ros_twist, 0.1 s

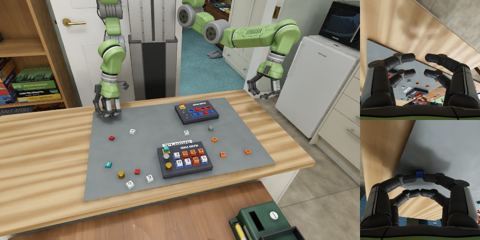R 410 -250 21, 18 -25 -95, 81 59 0, 10, tips 18 -14 131, 18 13 130, -18 7 131, -18 -7 131. L 471 385 96, 13 -20 -97, 84 54 0, 17, tips 18 16 131, 18 -17 131, -18 -17 131, -18 17 131. Base. Camera 1118 -107 546, -76 18 -63, 20 98 4

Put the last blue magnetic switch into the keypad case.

right_twist: {linear: {x: 0.000, y: 0.001, z: 0.007}, angular: {x: 0.00, y: 0.00, z: 0.00}}
right_gripper: {position: 0.000}
right_thumb: {thumb_x: 0.000, thumb_y: 0.010, thumb_z: 0.004}
right_index: {index_x: 0.000, index_y: 0.000, index_z: 0.000}
right_middle: {middle_x: 0.000, middle_y: -0.010, middle_z: 0.007}
right_ring: {ring_x: 0.000, ring_y: 0.010, ring_z: 0.007}
left_twist: {linear: {x: 0.000, y: 0.000, z: 0.000}, angular: {x: 0.00, y: 0.00, z: 0.00}}
left_gripper: {position: 0.017}
left_thumb: {thumb_x: 0.000, thumb_y: 0.000, thumb_z: 0.000}
left_index: {index_x: 0.000, index_y: 0.000, index_z: 0.000}
left_middle: {middle_x: 0.000, middle_y: 0.000, middle_z: 0.000}
left_ring: {ring_x: 0.000, ring_y: 0.000, ring_z: 0.000}
cmd_vel: {linear: {x: 0.000, y: 0.000}, angular: {z: 0.00}}
